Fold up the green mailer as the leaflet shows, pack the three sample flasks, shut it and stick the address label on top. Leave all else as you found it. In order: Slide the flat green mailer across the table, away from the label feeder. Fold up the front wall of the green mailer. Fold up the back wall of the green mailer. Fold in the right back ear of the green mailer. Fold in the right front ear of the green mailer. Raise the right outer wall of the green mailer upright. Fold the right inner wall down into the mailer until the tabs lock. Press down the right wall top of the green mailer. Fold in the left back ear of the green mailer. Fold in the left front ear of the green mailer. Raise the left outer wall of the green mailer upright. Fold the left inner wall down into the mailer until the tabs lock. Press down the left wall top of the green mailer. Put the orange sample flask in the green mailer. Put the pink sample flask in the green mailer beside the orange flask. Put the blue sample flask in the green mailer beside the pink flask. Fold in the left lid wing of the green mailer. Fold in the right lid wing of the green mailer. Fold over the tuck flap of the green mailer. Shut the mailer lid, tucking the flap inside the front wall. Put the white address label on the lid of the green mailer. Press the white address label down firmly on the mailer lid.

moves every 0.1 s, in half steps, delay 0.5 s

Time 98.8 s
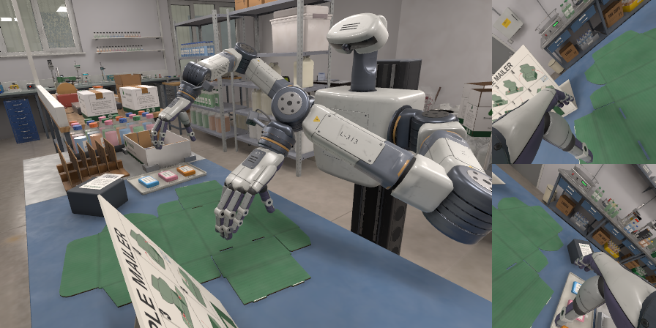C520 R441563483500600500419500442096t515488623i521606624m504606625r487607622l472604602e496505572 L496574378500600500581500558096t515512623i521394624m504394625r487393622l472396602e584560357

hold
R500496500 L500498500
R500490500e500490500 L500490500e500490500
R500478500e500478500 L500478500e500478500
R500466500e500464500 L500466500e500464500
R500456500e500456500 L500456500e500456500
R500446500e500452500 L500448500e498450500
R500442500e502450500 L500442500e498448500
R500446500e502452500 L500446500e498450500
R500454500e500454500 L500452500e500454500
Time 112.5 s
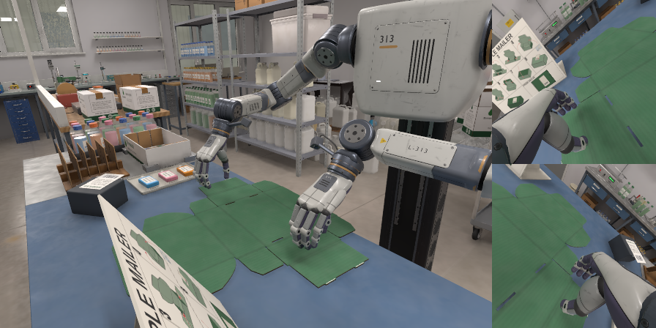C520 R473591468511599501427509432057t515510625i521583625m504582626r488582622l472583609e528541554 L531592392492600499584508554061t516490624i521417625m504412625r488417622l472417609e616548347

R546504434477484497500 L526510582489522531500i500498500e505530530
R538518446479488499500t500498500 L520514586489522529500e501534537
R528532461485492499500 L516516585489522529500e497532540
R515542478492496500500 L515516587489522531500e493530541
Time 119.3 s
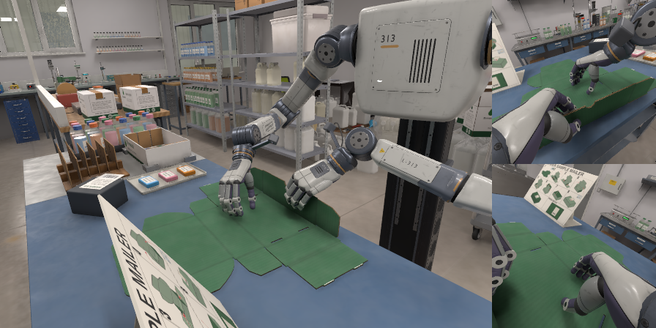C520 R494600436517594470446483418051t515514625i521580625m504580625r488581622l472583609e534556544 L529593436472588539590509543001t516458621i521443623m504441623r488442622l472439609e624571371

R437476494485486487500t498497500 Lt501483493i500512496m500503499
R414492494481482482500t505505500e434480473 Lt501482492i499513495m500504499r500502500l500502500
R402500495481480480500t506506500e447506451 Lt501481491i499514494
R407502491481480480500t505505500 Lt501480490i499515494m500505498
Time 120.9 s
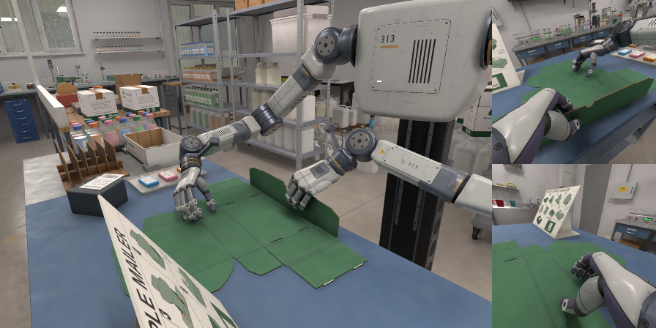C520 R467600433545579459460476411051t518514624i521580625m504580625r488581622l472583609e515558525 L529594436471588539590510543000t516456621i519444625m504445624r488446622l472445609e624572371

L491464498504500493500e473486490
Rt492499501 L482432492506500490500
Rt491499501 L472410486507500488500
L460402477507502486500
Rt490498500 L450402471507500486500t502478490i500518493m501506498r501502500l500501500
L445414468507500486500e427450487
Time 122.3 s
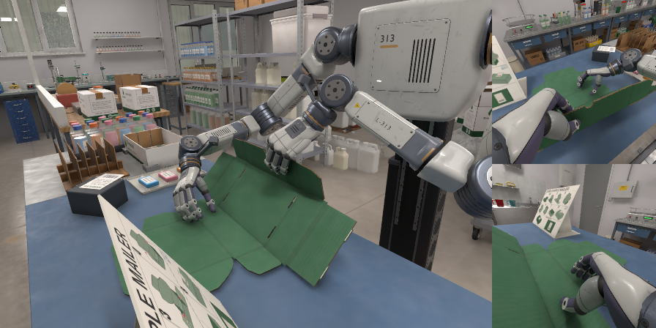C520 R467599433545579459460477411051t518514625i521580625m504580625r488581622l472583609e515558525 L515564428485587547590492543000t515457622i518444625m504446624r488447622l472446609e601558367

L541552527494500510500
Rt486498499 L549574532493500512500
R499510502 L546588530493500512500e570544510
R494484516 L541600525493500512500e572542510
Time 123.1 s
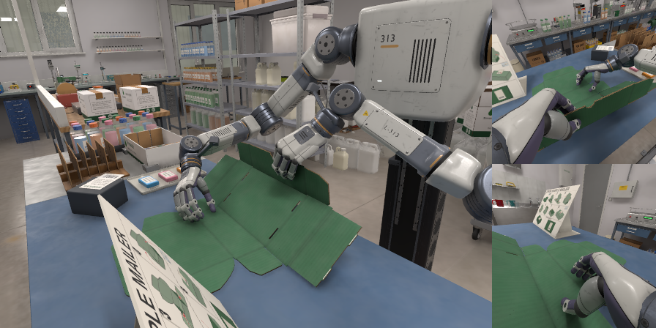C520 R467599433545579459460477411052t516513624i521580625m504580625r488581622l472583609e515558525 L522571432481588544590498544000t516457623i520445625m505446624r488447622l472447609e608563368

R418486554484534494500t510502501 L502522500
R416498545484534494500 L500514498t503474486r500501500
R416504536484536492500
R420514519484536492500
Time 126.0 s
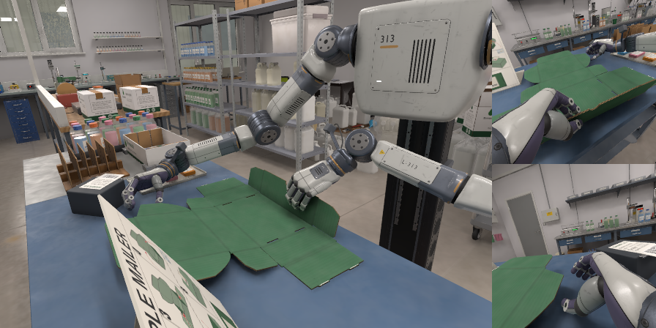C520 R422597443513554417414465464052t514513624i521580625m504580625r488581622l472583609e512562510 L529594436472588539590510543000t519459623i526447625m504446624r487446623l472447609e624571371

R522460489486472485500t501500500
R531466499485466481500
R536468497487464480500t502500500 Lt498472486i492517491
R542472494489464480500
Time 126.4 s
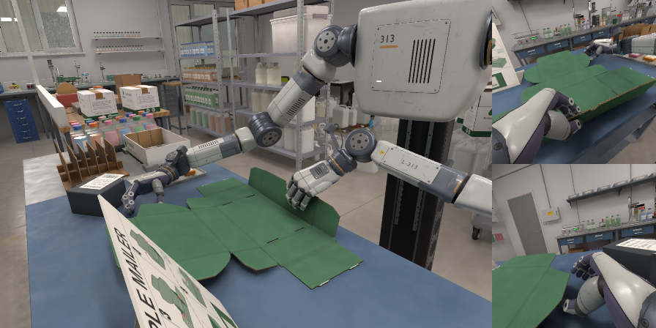C520 R424598438513554417414465463052t514513624i521580625m504580625r488581622l472583609e513563509 L529594436472588539590510543000t519459623i527447624m504446624r487446623l472447609e624571371

R543474492493462479500
R546474493497462480500t502500500 Lt499471485
R550476494501462479500t501500500r500497500l500497500
R554482495506462480500t501506500i500497500m500499500
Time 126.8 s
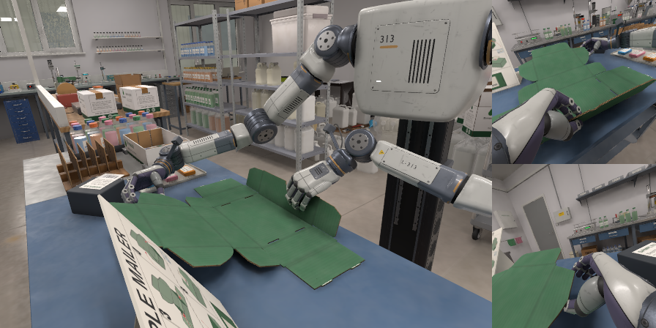C520 R428590435531546417418469452052t514513624i521580625m504580625r488581622l472583609e508559508 L529594436472588539590510543000t519460623i527448624m504446624r487446622l472447609e624571371

R559488496508462484500t501512499i500494500m500497500r500495500l500495500 L498508499
R566492499512464489500t502521496i500489499m500494499r500497500 L492508500
R571494506513466493500t502522495i500487498m500492499r500494500l500494500 L490510502
R574498519511476504500t503522493i499486497m500490498r500494500l500494500e527512561 L493512506
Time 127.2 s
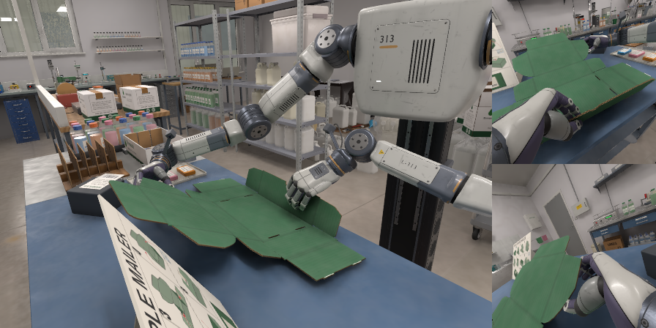C520 R438584434556536426429476434051t514514624i521580625m504580625r488581622l472583609e503555504 L529594436472588539590510543000t518459623i524447624m504446624r487446622l472447609e624571371

R575500531509488512500t502513496i499490498m500491499r500493500l500493500e544518590 L501514506
R580504543506500517500t501506499i500492499m500492499e564520612 L504514507t499471486i495519491m500503499
R583508546505508519500t500497503i500496500m500495500r500493500l500493500e577516615
R579516547505514519500t501502500i500493498m500494499r500494500l500494500e582508612
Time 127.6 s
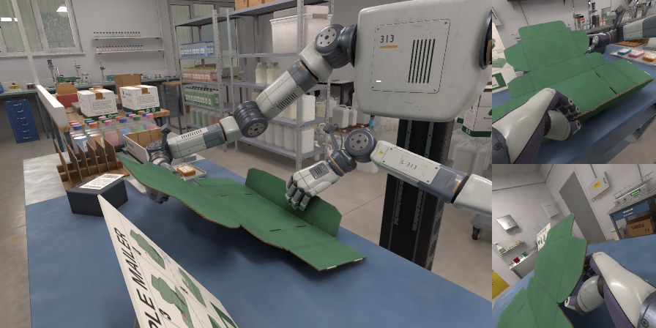C520 R450580434577532444446487417034t515526623i521574625m504577625r488576622l472578609e501553503 L528594436472588539590510543000t518460623i524447624m504446624r487446622l472447609e624571371

R570522545504514518500t500497502i500496499m500497500
R557524540503512514500t500491505i500500501m500499501
R545524533502510510500t499484507i500503502m500502502
R525520521t499486506m500501502 Lt502472486i498513494m500507497r501506497
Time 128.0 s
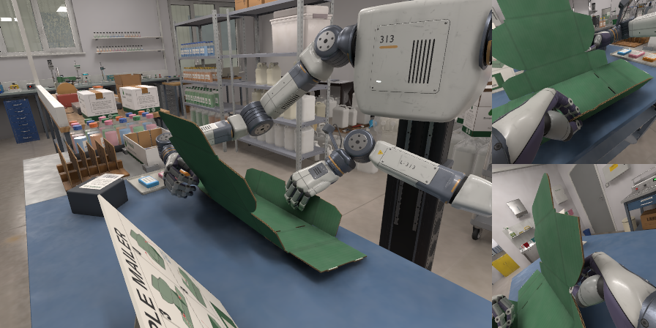C520 R464580440580540455455490411000t517550616i520560623m504565623r488569622l472571609e508555518 L528594437471588539590510543000t518459623i524447624m504446624r487446622l472447609e624572372

Rt499484505
Rt499485504
Rt499497502i500497500m500495500r500495500l500494500
Rt500503501
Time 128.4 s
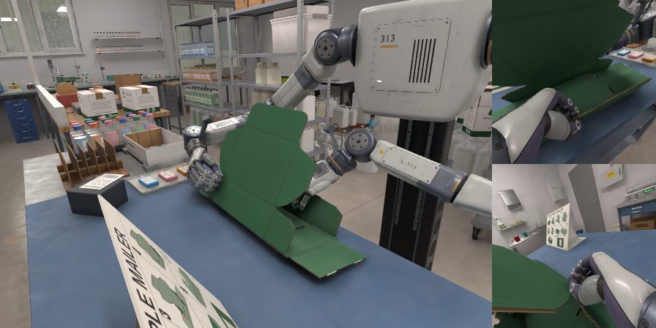C520 R478583448571551451450487414000t516549618i521559624m504561623r488563622l472565610e522556536 L528594437471587539590511543000t517459623i522447625m504446624r487446623l472447609e624572372

Rt500505500i500496501m500495500r500495500l501494500
Rt500505500i500496501m500495500r500494500l501494500
Rt499504500i500495500m500495500r500495500l500494500
Rt499504500i500493499m500495500r500494500
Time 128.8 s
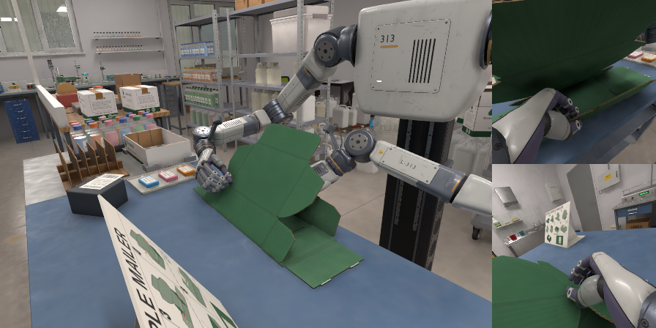C520 R481585450569552449448487416013t515534624i521561625m504562625r488563622l472565610e527556540 L528594437471587539590510543000t517459623i523447624m504446624r487446622l472447609e624572372

R495500497t499503499i500495499m500498500
R475488490499496494500t501513495i500491497m500496498 Lr501504498
R453478483495490489500t500506498i500495498m500499499
R432478475494486485500t500502500i500496499
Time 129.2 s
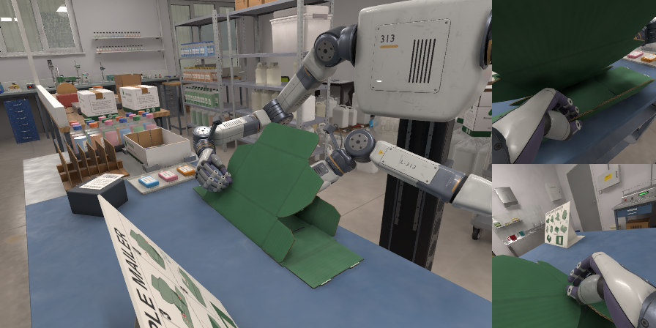C520 R481585451569552449448487416002t516539624i521557626m504556625r488556622l473557610e527556540 L528594437471587539590510543000t517459623i523447624m504446624r487446622l472447609e624572372

R422488475493484481500t500502500
R413494480495488479500t500502499 L495512497
R407500489496492476500t500503499 L493510496
R405502508496502482500
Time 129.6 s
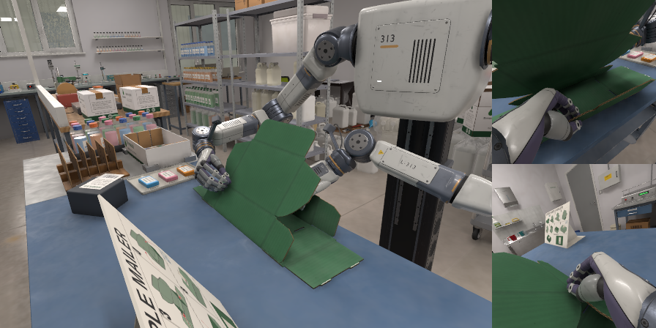C520 R480585450569551450448487415000t516544624i521553626m504551625r488551622l472553610e525556539 L528594437471587539590511543000t517459623i523447625m504446624r488446622l472447609e624572372

R409504524495512489500
R430506533497514495500
R453506534498510499500
R465506533
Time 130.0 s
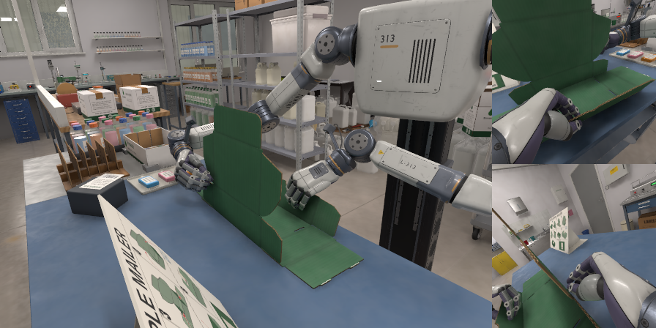C520 R466581446580540455455489411000t515543624i521553626m504551625r488551622l472553610e510555523 L528594437471587539590510543000t517459623i523447625m504446624r488446622l472447609e624572372

R470504530498504500500 Li497514494r500503499
R481502517
hold
hold
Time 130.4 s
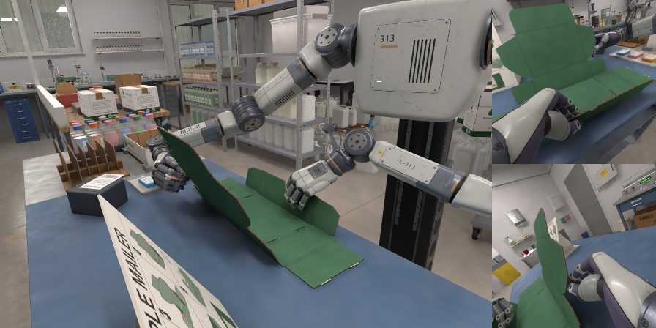C520 R450581449581531450450490414000t515543624i521553626m504551625r488551622l472553610e498548507 L528594437471587539590510543000t517459623i523447625m504446624r488447622l472447609e623571372

R498502500
hold
Lt501473487i499515493
hold
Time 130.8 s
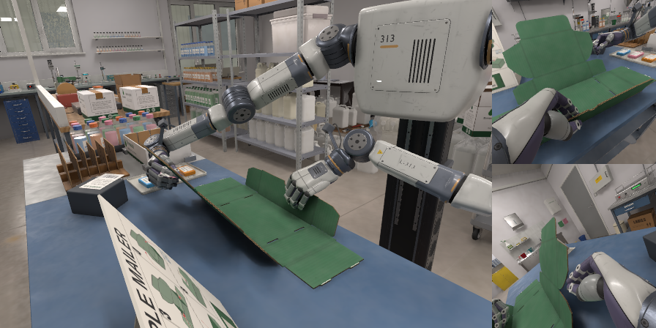C520 R444581454579530447447489416000t515543624i521553626m504551625r488551622l472553610e491538498 L528594437471587539590510543000t517459623i521446625m503446624r488446622l472447609e623571372

R498512499505504505500
R501522498509508510500
R508528498511510512500
R509530496512514516500
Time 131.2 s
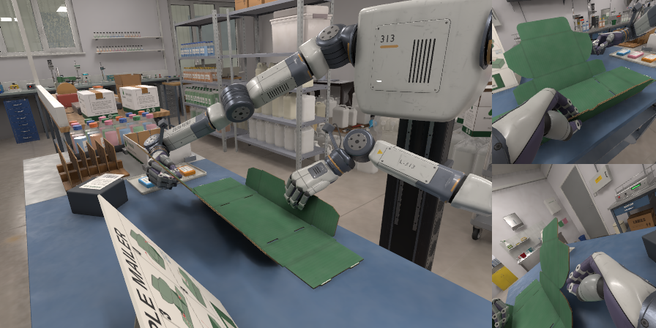C520 R445581455579531447448489415000t515543624i521553626m504551625r488551622l472553610e490538498 L528594437471587539590510543000t517459623i521446625m503446624r487446622l472447609e623571372

R513538493515518519500
R515544492516520523500e555532577
R515546492518520523500
R523536501515518521500
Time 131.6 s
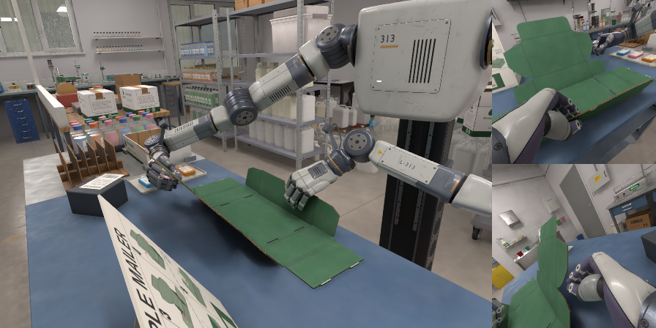C520 R445583454577535447446490416000t515543624i521553626m504551625r488551622l472553610e494544504 L528594437471587539590510543000t517459623i523447625m504446624r487447622l472447609e623571372

R538512522510518516500
R558486538503518512500
R575474538501522512500e602506601
R582474526502524516500e616510590
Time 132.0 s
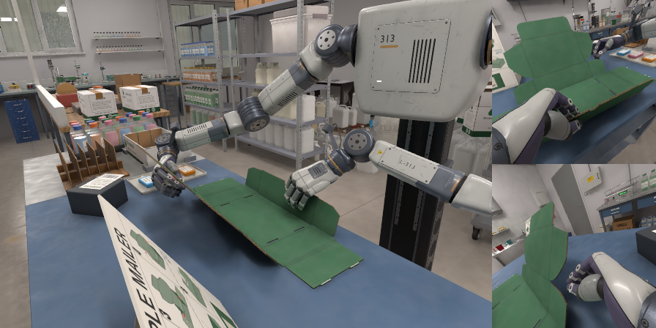C520 R447590453566549443439491421000t515543624i521553626m504551625r488551622l472553610e504551518 L528594437471587539590510543000t517459623i523447625m504446624r487447622l472447609e623571372

R584482509501528520500e618508573
R579486487499526523500
R573492470500524525500t501507498i499494498m500498500
R561494453501520529500t502518492i499488495m500495498 Lt499472486
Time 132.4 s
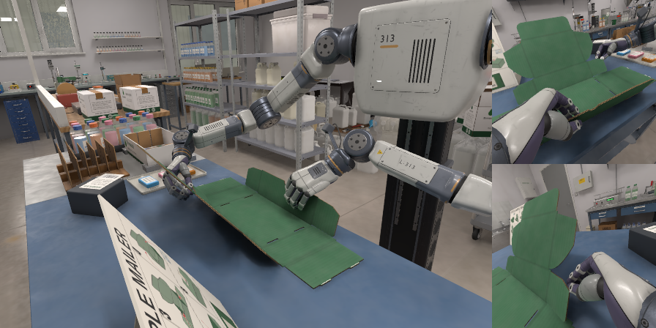C520 R453593456552560440431489429000t515543624i521553626m504551625r488551622l472553610e517553534 L528594437471587539590510543000t517459623i523447625m504446624r487447622l472447609e623571372

R550500441502514533500t504528485i498482492m501492496
R535504438501508531500t504527486m501493496
R519508448500506525500t504526486
R506508466500504516500
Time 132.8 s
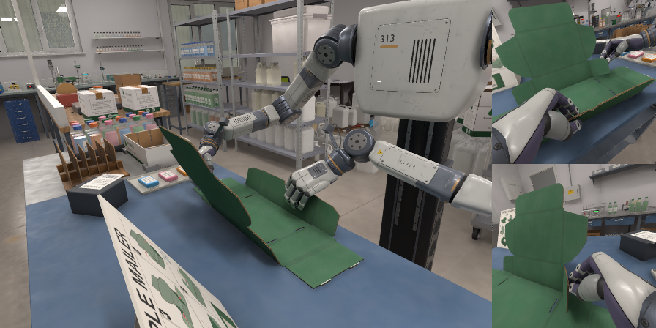C520 R468589458532567433421480442000t515543624i521553626m504551625r488551622l472553610e538554549 L528594437471587539590510543000t517459623i523447625m504446624r487447622l472447609e623571372

R502506481500502508500m500493496
R500504490499500504500t503517491i495488494m500494497
Rt501508496i496493497m500497499
R495502512501498494500t501499500i498497499m500499500
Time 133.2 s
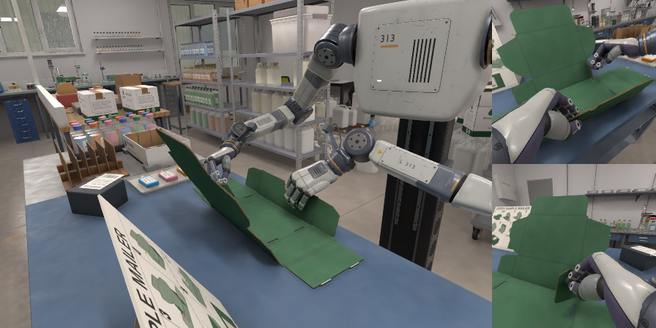C520 R478589448511572431421464450000t515548622i524551626m504550625r488551622l472553610e548555551 L528594437471587539590510543000t517459623i523447625m504446624r487447622l472447609e623571372

R486496538500496484500t501496501i501498500m500500501 Lm501507496r500502499
R484492547501496479500t500496500
R489494531499498486500m500501500
hold
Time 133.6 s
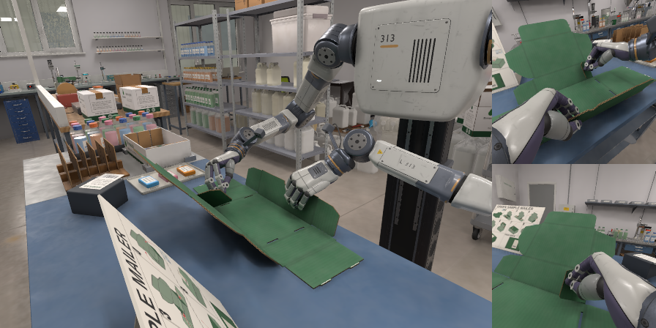C520 R479589443504572431424457451000t514550622i523551625m504550625r488551622l472553610e549558549 L528594437471587539590510543000t517459623i523447625m504446624r487447622l472447609e623571372

hold
hold
Ri500499500
R494502501501498498500 L496510499499500496500
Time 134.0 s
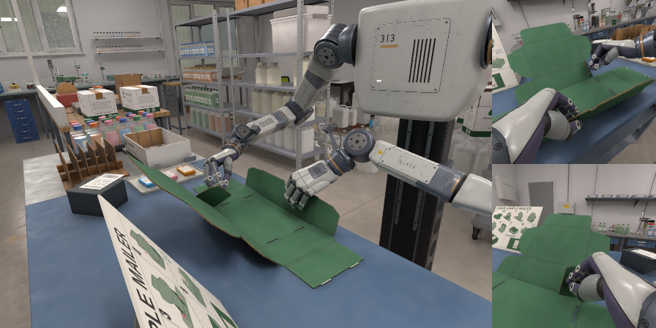C520 R478589449510571431422463450000t514547622i523552626m503550626r488551622l472553610e548555552 L528594437471587539590510543000t517459623i523447625m504446624r487447622l472447609e623571372

R466506512501492487500m499501501 L486506495504500489500
R433510528501484477500 L476498493508500482500
R409514542499478469500t500499500 L473496492509500477500
R410514554501476471500 L480494494509500477500i497516493m501507497
R456506576510480489500 L477494489507498486500
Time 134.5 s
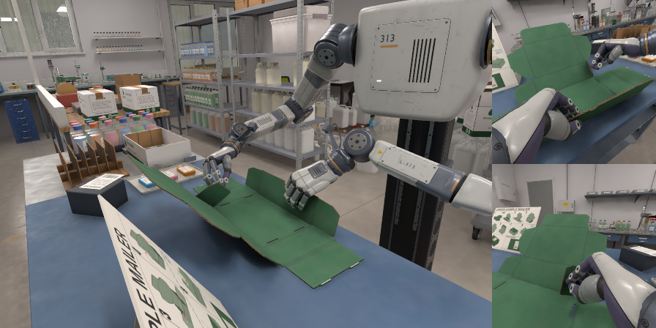C520 R477588450512571431421465450000t514546622i523552626m503551625r488551622l472553610e548554552 L528594437471587539590510543000t517459623i523447625m504446624r487446622l472447609e623571372

R509500597517484512500m501500499 L469496481502496493500
R554500606521486528500e560464564 L461496476500494500500i492515492m500506497
R568500605520486532500e583466563 L464500478500494500500l501502500e477488497
R580504594520488534500m500499500e600470556 L474508486499496502500
